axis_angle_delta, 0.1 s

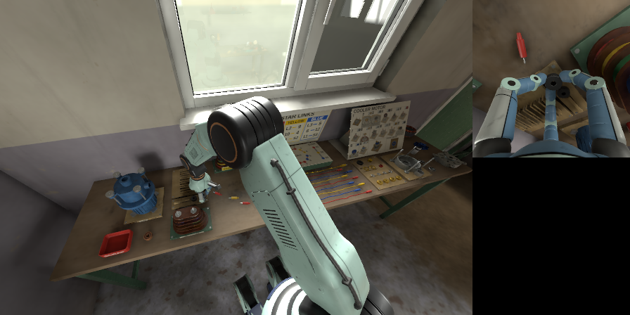R 480 142 764, 1 0 -100, -19 98 0, 21, tips 0 -17 146, 21 12 146, -14 7 144. Base. Head -26 46. Camera 51 175 1428, 63 -30 -72, -44 -90 0

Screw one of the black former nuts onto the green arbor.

position: -0.8 0.9 4.3; rotation: -0.20 0.97 0.17 0.1; gripper: 0.7; thumb: 0.0 0.8 -0.4; index: -1.4 -0.8 -0.6; middle: 0.8 -0.2 -0.3
base: 0.0 0.0 0.0
